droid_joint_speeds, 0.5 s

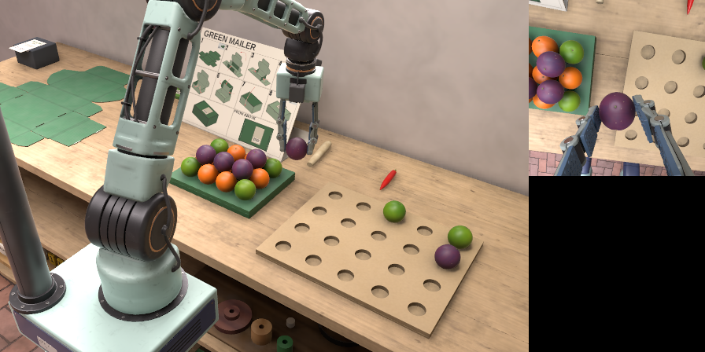R joints -12 27 -15 92 8 61 -27, 543 9 194, 0 0 -100, 38 -92 0, 51. Torso joints 354. Base. Camera -401 -537 842, 69 46 -56, 56 -83 0

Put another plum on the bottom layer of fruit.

[-0.27, 0.21, 0.17, -0.32, -0.04, 0.09, -0.02, 0.65, 0.001, 0.000, 0.000, 0.000]
